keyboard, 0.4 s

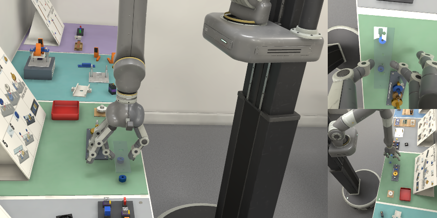R -62 677 1092, -2 100 -4, -99 -2 -16, 38, tips 0 -31 176, 30 94 177, 0 29 177, -30 94 176. Camera 1502, 4 43 90, 100 -10 0

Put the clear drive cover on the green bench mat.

> d2 f30 s4 x14 thumb 0 -5 2 middle 0 5 4
